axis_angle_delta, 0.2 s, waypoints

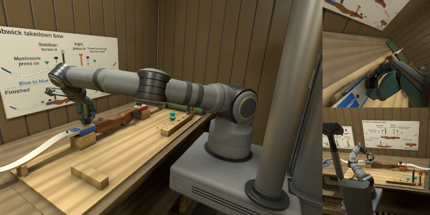R 584 141 116, 0 0 -100, 25 -97 0, 30, tips 12 17 104, 21 59 105, 6 59 106. Base. Camera -30 578 388, 50 -82 -29, -85 -53 3

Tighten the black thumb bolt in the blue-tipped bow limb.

position: -0.2 0.0 0.0; rotation: 0.00 0.00 1.00 34.0; gripper: 3.7; thumb: 0.1 -0.3 0.0; index: 0.0 0.3 0.0; middle: 0.0 0.3 0.0
base: 0.0 0.0 0.0
